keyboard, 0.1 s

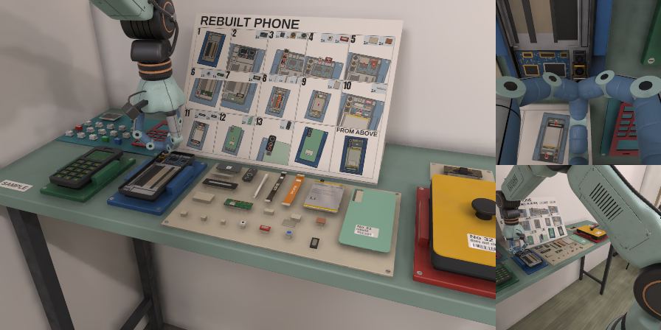R -171 363 735, 0 100 1, -63 -1 78, 0, tips 0 -7 132, 7 3 133, -6 4 133. Camera 397, -1 48 88, 100 2 0

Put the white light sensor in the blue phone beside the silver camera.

-
